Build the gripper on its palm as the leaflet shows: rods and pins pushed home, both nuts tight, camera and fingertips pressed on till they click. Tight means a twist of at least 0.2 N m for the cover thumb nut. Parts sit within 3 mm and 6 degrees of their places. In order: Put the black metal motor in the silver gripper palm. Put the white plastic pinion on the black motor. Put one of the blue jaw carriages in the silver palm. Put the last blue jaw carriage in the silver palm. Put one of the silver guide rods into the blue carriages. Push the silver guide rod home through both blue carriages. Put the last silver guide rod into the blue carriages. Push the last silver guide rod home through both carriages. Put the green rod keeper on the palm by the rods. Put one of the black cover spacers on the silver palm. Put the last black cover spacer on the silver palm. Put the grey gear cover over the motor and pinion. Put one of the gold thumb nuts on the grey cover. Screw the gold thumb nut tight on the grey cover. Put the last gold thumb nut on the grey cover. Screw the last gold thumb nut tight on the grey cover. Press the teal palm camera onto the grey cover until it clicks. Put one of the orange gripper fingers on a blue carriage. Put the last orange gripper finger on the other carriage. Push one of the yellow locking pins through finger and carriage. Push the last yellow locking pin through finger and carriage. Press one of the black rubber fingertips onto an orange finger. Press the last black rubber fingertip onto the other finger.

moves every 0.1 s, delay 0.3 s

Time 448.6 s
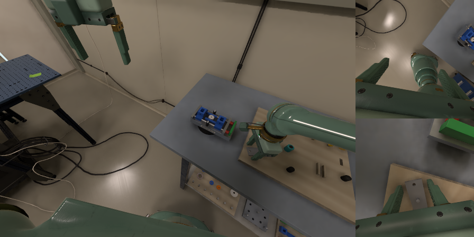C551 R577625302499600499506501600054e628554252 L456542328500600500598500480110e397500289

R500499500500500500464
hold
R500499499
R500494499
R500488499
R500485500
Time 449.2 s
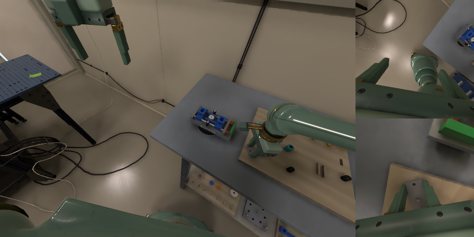C551 R577625302499600499506501600035e628553253 L456542328500600500598500480110e397500289

R500485500
R500490500
hold
R500499499
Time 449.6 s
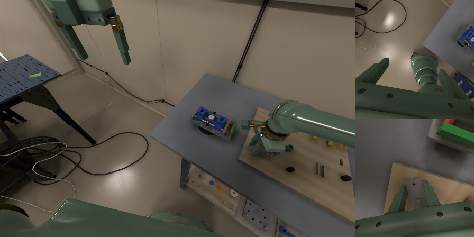C551 R577621302499600500506501600035e629552252 L456542328500600500598500480110e397500289

hold
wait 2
R498493501500497500500
R495487503500494500500
R488483508500489499500
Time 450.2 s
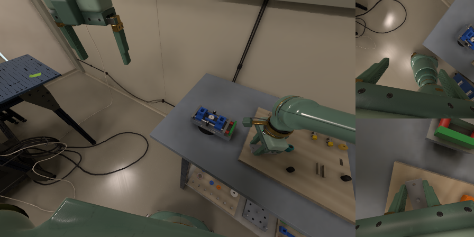C551 R578618302499600499506501600035e629550252 L456542328500600500598500480110e397500289

R481483513500485499500
R475483517500482500500
R473485518500482500500
R471486519500481500500
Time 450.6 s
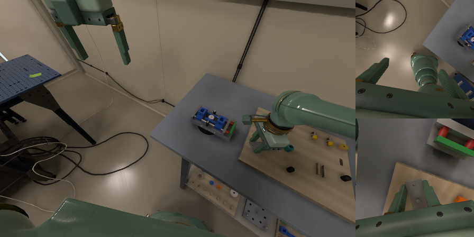C551 R575614303500600499498501600035e628549255 L456542328500600500598500480110e397500289

R471488520500481500500
R471489520501482500500
R470489521501482501500
R470490520501481501500
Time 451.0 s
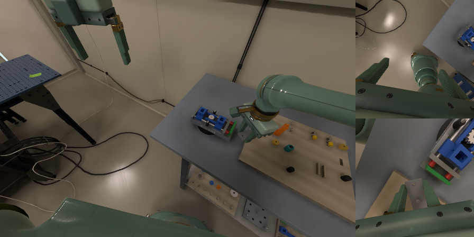C551 R564607311500600499471501596035e620547266 L456542328500600500598500480110e397500289

R471491520500481500500
R472492519500482500500
R473494519501482500500
R475498517501482500500
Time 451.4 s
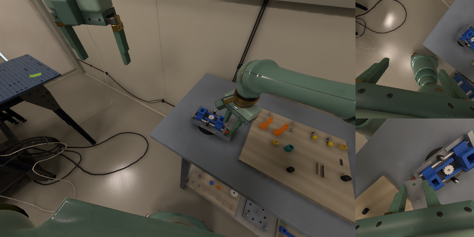C551 R553603319500600499449501586035e609546276 L456542328500600500598500480110e397500289

R478502515501483500500
R485506510501488500500
R493510504501492500500
R498512501
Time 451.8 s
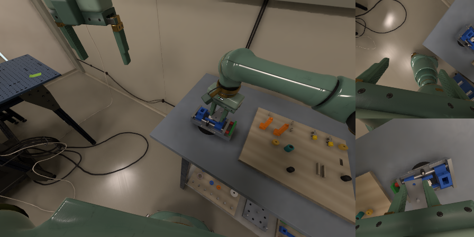C551 R541601327500600499427501568035e597546284 L456542328500600500598500480110e397500289

R500511500
R500507499
hold
hold
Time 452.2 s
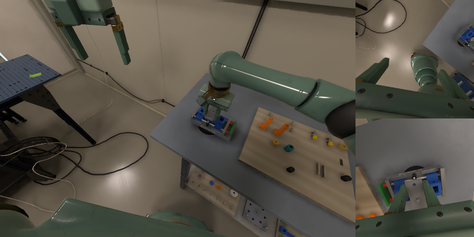C551 R536605331500600500417500555035e592550286 L456542328500600500598500480110e397500289

hold
R500504500500500501500
R501508500
R501509500
R500508500500500500500
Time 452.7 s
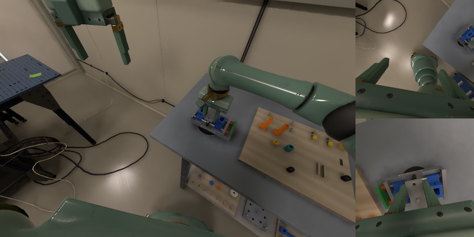C551 R536607331500600500417500555035e592551286 L456542328500600500598500480110e397500289

R499508499
R500508499
R501505499
R500502500
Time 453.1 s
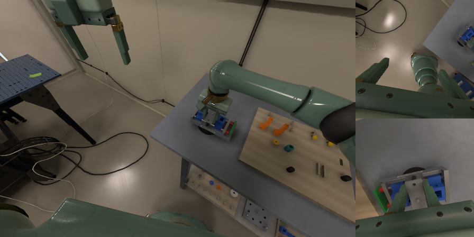C551 R536610331499600500417500555035e592554285 L456542328500600500598500480110e397500289

R500502500
hold
hold
hold
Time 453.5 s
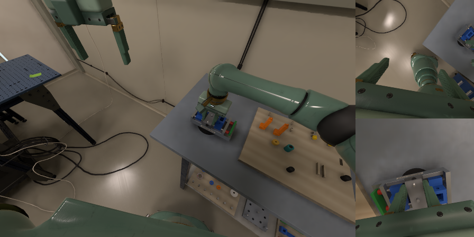C551 R536612331499600499417500555035e592555285 L456542328500600500598500480110e397500289

R500501500500500500514
R500500500500500500508
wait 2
R501498499
R500492499
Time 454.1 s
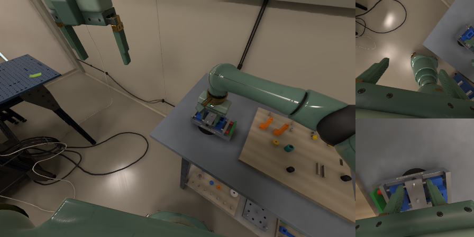C551 R536612331499600499417500555049e592555285 L456542328500600500598500480110e397500289

R501484499
R507478499
R516476499
R533481498500501500500
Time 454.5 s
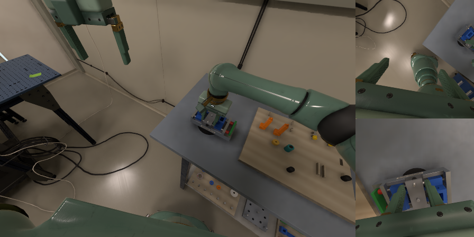C551 R536612331499600499417500555043e592554285 L456542328500600500598500480110e397500289

R547487497
R554493496499501500500
R555497496499501500496
R555499496
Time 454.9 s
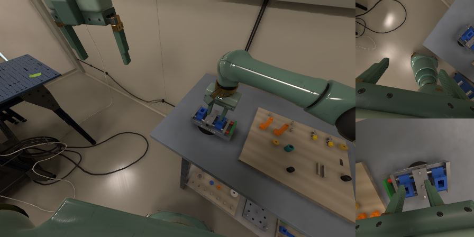C551 R543602331499600500417500556043e599549283 L456542328500600500598500480110e397500289

R555499497500501499500
R555499497500502499500
R556499497
R555500496500501500500
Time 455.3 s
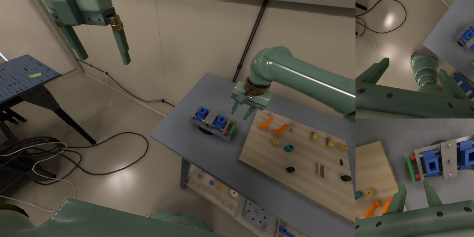C551 R567601329499600499418499557039e613548273 L456542328500600500598500480110e397500289

R555500496
R556499496500501499500
R555499496500501499500
R554500495
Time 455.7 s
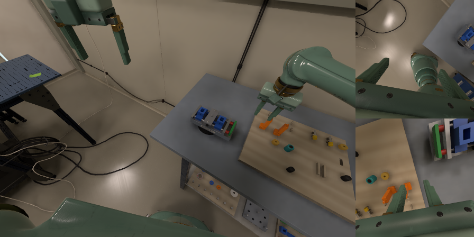C551 R590601328499600500419499558039e622549263 L456542328500600500598500480110e397500289

R555500494500502500500
R555500491
R553500489
R553501486501501499500
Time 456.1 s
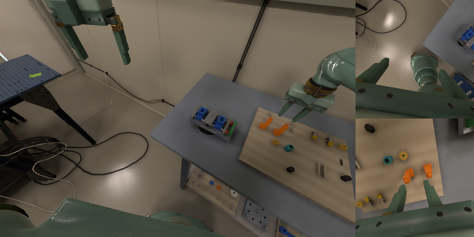C551 R614601327499600499419500559039e627549256 L456542328500600500598500480110e397500289

R552501483
R552501480500501499500
R550503478
R548505477500502499500
